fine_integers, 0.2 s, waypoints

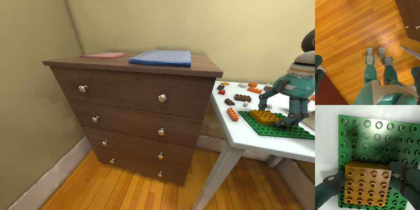R 84 -565 25, 0 -1 -100, -73 68 0, 57, tips 0 -37 144, 12 38 145, -12 36 145. L 347 134 390, 0 0 -100, 0 -100 0, 126, tips 0 75 145, 12 -74 147, -12 -74 147. Base. Head -46 32. Camera 169 -62 259, 59 -61 -53, -72 -70 0
8433,-56494,2536,12461,-28785,70,5740,0,-3740,14421,1152,3828,14528,-1151,3594,14461,34726,13396,38960,-31410,-1,3,12610,0,7515,14544,1152,-7405,14655,-1151,-7405,14655,0,0,0,-7994,5608

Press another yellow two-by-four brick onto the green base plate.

8426,-56166,843,12447,-28836,12,4264,0,-335,13399,1151,1017,13936,-1152,1054,14011,34799,13172,39002,-31390,-3,3,12610,0,7515,14544,1152,-7405,14655,-1151,-7405,14655,-18,-5,0,-7972,5610
